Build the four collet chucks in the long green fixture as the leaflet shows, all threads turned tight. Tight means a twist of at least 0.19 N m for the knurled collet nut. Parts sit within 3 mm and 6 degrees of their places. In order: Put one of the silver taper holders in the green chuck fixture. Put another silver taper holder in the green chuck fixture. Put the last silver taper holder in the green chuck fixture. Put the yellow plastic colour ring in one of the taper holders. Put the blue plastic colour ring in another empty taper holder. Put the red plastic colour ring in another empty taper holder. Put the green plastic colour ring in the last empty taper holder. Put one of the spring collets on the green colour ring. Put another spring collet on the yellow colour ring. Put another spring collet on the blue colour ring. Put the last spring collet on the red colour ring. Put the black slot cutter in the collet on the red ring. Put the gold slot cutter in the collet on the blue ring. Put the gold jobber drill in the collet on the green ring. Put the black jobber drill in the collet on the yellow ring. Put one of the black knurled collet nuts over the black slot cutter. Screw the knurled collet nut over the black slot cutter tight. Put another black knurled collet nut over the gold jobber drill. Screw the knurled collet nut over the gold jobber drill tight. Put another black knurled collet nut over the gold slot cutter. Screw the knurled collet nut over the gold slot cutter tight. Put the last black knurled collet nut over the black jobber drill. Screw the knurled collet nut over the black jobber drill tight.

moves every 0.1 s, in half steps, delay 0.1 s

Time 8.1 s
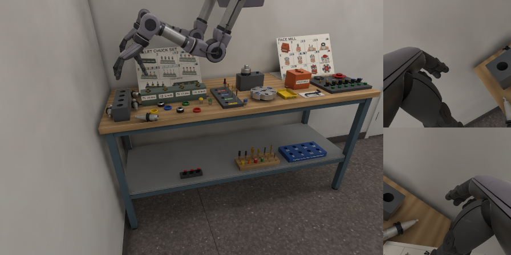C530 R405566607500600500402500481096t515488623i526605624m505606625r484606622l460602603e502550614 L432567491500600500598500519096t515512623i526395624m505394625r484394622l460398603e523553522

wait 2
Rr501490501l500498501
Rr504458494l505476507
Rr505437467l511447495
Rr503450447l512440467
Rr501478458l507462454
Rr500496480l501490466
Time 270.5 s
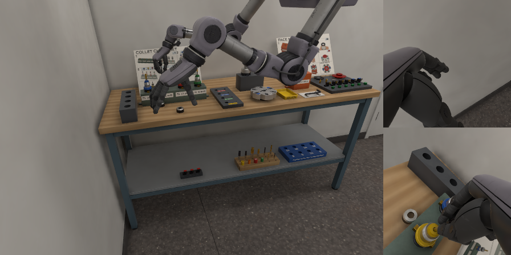C530 R454589571507600499411506456000t515539624i521553625m505550625r489540562l473538556e551544575 L485567405500600500598500517096t515512623i526395624m505394625r484394622l460398603e577552434

R500502500
R500504500
hold
R500502500
R500504500
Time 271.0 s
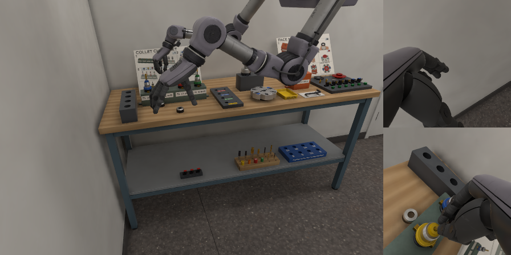C530 R454589571507600499411505455000t515539624i521553625m505550625r489540562l473538556e551544575 L485567405500600500598500517096t515512623i526395624m505394625r484394622l460398603e577552434

hold
R500504500
R500504500
R500502500
R500504500
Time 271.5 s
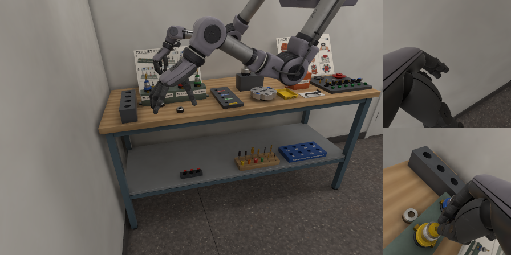C530 R454590571507600499411505455000t515539624i521553625m505550625r489540562l473538556e551544574 L485567405500600500598500517096t515512623i526395624m505394625r484394622l460398603e577552434

hold
R500504500
hold
hold
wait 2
R502502499
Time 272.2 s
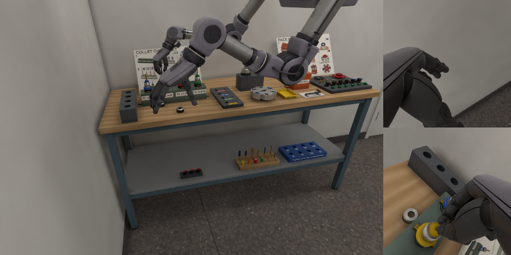C530 R454590571507600499411505455000t515539624i521553625m505550625r489540562l473538556e551544574 L485567405500600500598500517096t515512623i526395624m505394625r484394622l460398603e577552434

R500500500
hold
hold
hold
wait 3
R499500498
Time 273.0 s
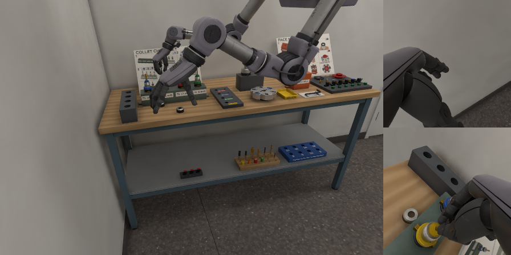C530 R454590571507600499411505455000t515539624i521553625m505550625r489540562l473538556e551544574 L485567405500600500598500517096t515512623i526395624m505394625r484394622l460398603e577552434

R499500498499500503500
hold
R500504500500500500500
R500506500
R500508500
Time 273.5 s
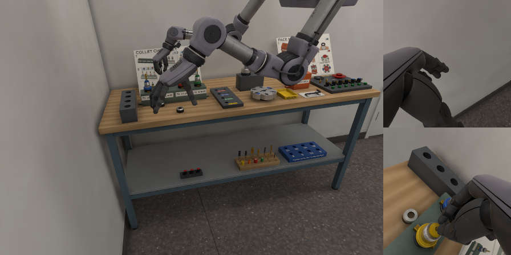C530 R454591570506600498411505455000t515539625i521553625m505550625r489540562l473538556e551544574 L485567405500600500598500517096t515512623i526395624m505394625r484394622l460398603e577552434

R500500500
hold
hold
hold
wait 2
R502498499501500504500
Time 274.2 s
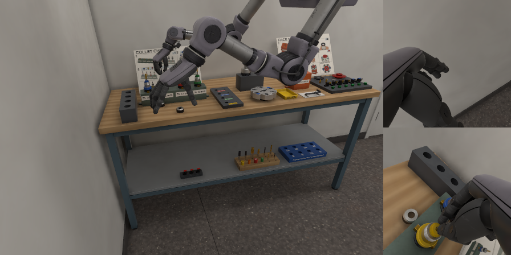C530 R454591570506600498411505455000t515539625i521553625m505550625r489540562l473538556e551544574 L485567405500600500598500517096t515512623i526395624m505394625r484394622l460398603e577552434

R504498499503500508500
R506500500503500508500
R504502501500500506500
R502500499499500504500
R502500499501500502500
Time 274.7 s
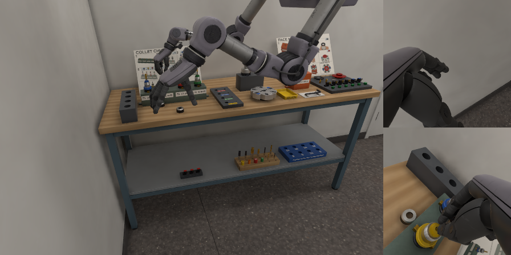C530 R454591570500600499410500455000t515539625i521553625m505550625r489540562l473538556e555546575 L485567405500600500598500517096t515512623i526395624m505394625r484394622l460398603e577552434

R500500500
hold
hold
R503500501499500504500
R503500501499500509500
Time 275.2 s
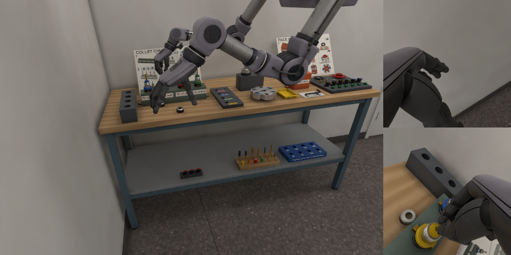C530 R454591570500600500410500455000t515539625i521553625m505550625r489540562l473538556e555546575 L485567405500600500598500517096t515512623i526395624m505394625r484394622l460398603e577552434

R504500501498500511500
R503500501497500510500
R503500501498500507500
R500500500
R500500500500500500500
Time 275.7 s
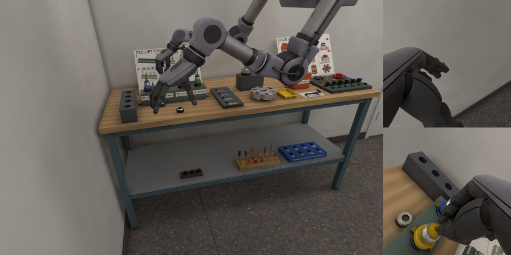C530 R455590570492600498411492456000t515539625i521553625m505550625r489540562l473538556e560547578 L485567405500600500598500517096t515512623i526395624m505394625r484394622l460398603e577552434

hold
R500502500
R500504500
R500506500
R500508500
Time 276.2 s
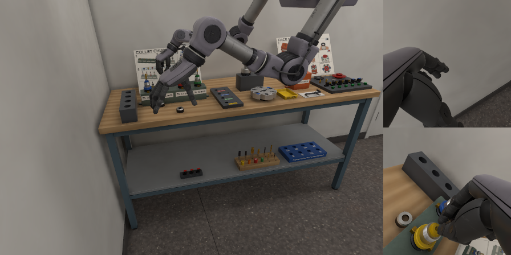C530 R455591570492600498411492456000t515539625i521553625m505550625r489540562l473538556e560547578 L485567405500600500598500517096t515512623i526395624m505394625r484394622l460398603e577552434

R499508498
R499508498
R500506500
R501504502
hold
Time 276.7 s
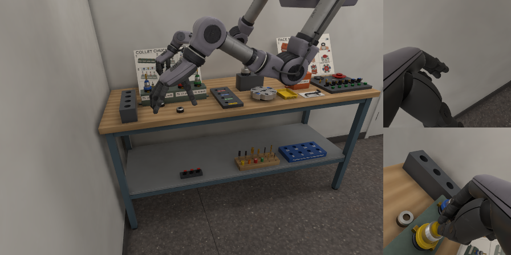C530 R455593570492600498411492456000t515539625i521553625m505550625r489540562l473538556e560547577 L485567405500600500598500517096t515512623i526395624m505394625r484394622l460398603e577552434

hold
hold
Rt500502500i500499500
Rt500499500i500499500
Ri500501500m500501500
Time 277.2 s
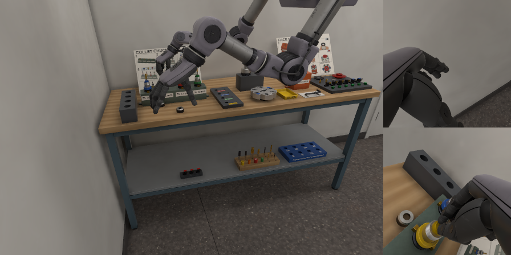C530 R455593570492600498411492456000t515539625i521553626m505550625r489540562l473538556e560547577 L485567405500600500598500517096t515512623i526395624m505394625r484394622l460398603e577552434

R500498500
R500490500t500499500i500502500m500502500
R500478500t500498500m500502500
R498466501t500495500i501506500m500506500
R498460501t500492500i501508500m500511500r500500502l500500501
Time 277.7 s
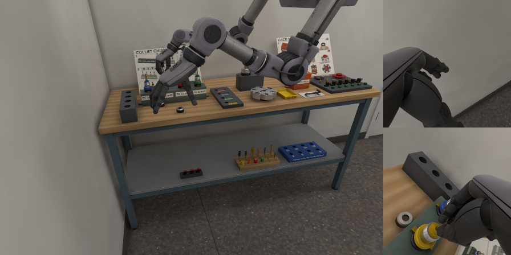C530 R455590570492600498411492456002t515537625i521555626m505553625r489540562l473538556e560547578 L485567405500600500598500517096t515512623i526395624m505394625r484394622l460398603e577552434

R500456500t500490500i501510500m500513500r500500503l500499502
R500458500t500493500r500500503l500499502
R499474498t500497500r500500502l500499502
R499492498l500500501
hold
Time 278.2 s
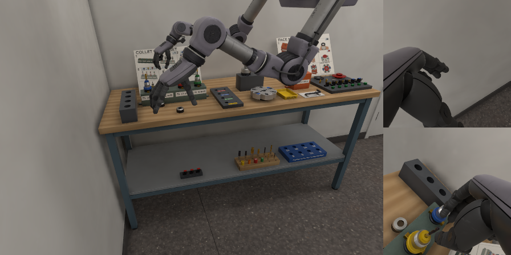C530 R455581570492600498411492456024t515527625i522566626m505566625r489540565l473537559e559546580 L485567405500600500598500517096t515512623i526395624m505394625r484394622l460398603e577552434

hold
R506476511499502498500i500501500
R516454526497506497500t500496500i500504500m500504500
R532458552494508494500t500493500i501508500m500508500
R545482571491510493500t500490500i501510500m500510500
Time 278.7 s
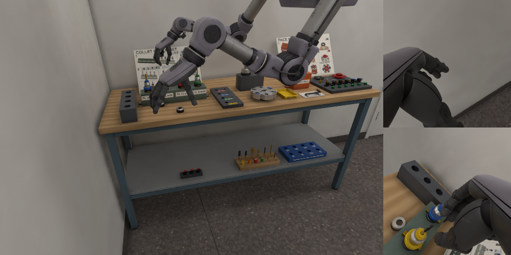C530 R458574576494600496409493459031t515524625i523570626m505570625r489540566l473538559e562542589 L484567405500600500598500517096t515512623i526395624m505394625r484394622l460398603e577552434

R545524571491512493500t500489500i501511500m500511500
R538562559491512493500t500488500i501511500m500511500
R525588540489512493500i501508500m500508500
R516598526492510494500
R510602516494510494500
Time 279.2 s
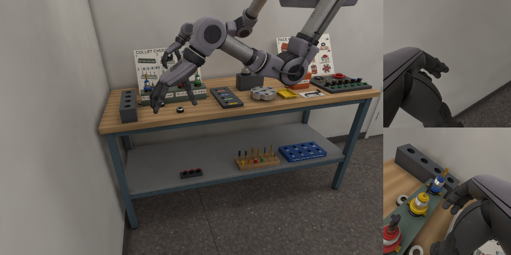C530 R467588589499599489405496469060t515510625i524584626m505584625r489540566l473538559e571538600 L485567405500600500598500517096t515512623i526395624m505394625r484394622l460398603e577552434

R506602511494512494500
R503590508494510496500
R501578504494508496500
R501558502497506497500
R501542502497506499500
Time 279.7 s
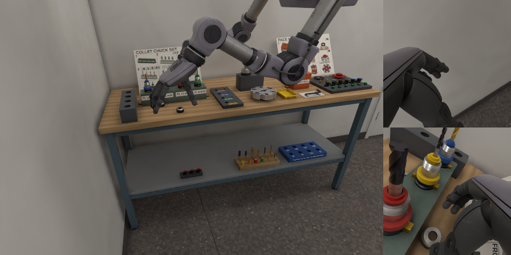C530 R469612591503598482403499477061t515509625i524585626m505585625r489540566l473538559e567543590 L485567405500600500598500517096t515512623i526395624m505394625r484394622l460398603e577552434

R501536502497504497500
R500534500497504497500
R497522499
hold
hold
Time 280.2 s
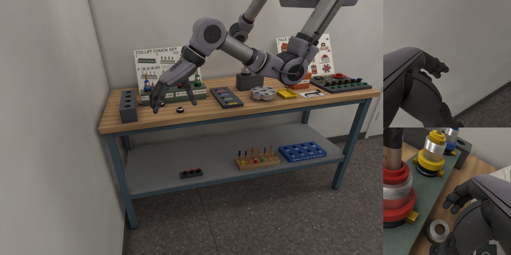C530 R469621591504598479402500481061t515509625i524585626m505585625r489540566l473538559e562544586 L485567405500600500598500517096t515512623i526395624m505394625r484394622l460398603e577552434

hold
R498512501t500501500i500499500m500498500
R497526499t500504500i500496500m500495500
R497526497
R499520498503500501500t500504500i500496500m500495500
R501518502t500504500i500495500m500495500
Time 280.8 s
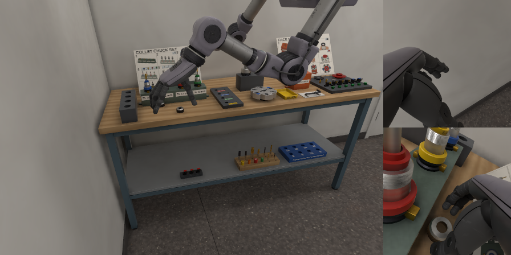C530 R468625591504598479402500481055t515512625i524582626m505581625r489540566l473538559e559544583 L485567405500600500598500517096t515512623i526395624m505394625r484394622l460398603e577552434

R501518502i500495500m500495500
Rt500504500i500495500m500495500
R499502498t500504500i499494500m500495500
Rt500504500i499494500m500495500
Rt500505500i499494500m500495500
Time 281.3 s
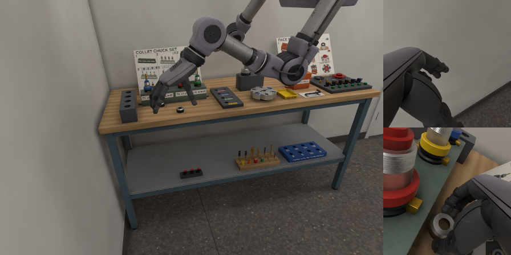C530 R468628591504598480402500481042t515517625i523574626m505573625r489540566l473538559e557544582 L485567405500600500598500517096t515512623i526395624m505394625r484394622l460398603e577552434

Rt500505500i500498500m500501500
Rt501508499i500496499m500498499
Rt501515497i499492498m500494498r500500497l500500498
Rt502520495i499488497m500490497
Rr500500497l500500497
Rt502521495i499487497m500489497r500500497
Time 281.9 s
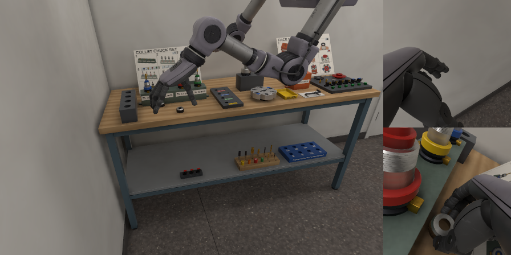C530 R468628591504598480402500481035t515521625i523571626m505571625r489540563l473538558e557544582 L485567405500600500598500517096t515512623i526395624m505394625r484394622l460398603e577552434

R498494501500498500500l500500498
R498468501500490500500r500500497l500500498
R498436501500482500500
R499412503500474500500r500501497l500501498
R502404499499468498500
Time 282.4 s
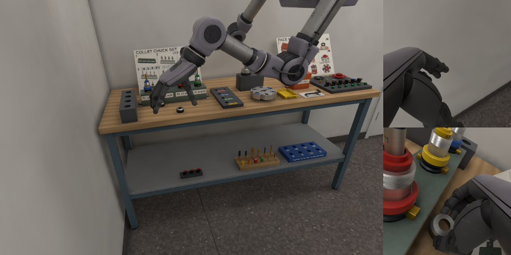C530 R468621591505598481404500474035t515521625i523570626m505570625r489540559l473538554e560543585 L485567405500600500598500517096t515512623i526395624m505394625r484394622l460398603e577552434

R501398496497466499500r500501498l500501498
R502396493497464499500
R504396492499464498500r500501499l500501498
R506394487500462500500
R513402478498464501500
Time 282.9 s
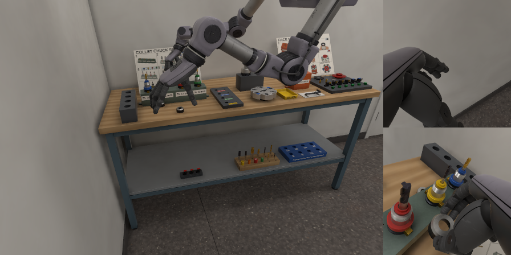C530 R469593590511598484417500445035t515521625i523570626m505570625r488542557l473539552e561536597 L485567405500600500598500517096t515512623i526395624m505394625r484394622l460398603e577552434

R523412469497464499500
R533442454497466499500
R537478444497472499500
R533508450499478498500
R522518467499482498500
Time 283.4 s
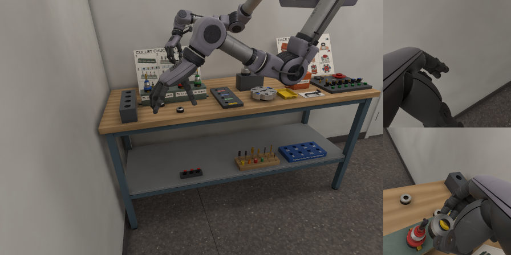C530 R477576579515598488439500421035t515521625i523570626m505570625r488542556l472540551e563533601 L485567405500600500598500517096t515512623i526395624m505394625r484394622l460398603e577552434

R509514484
hold
hold
R500498500500498500500
hold
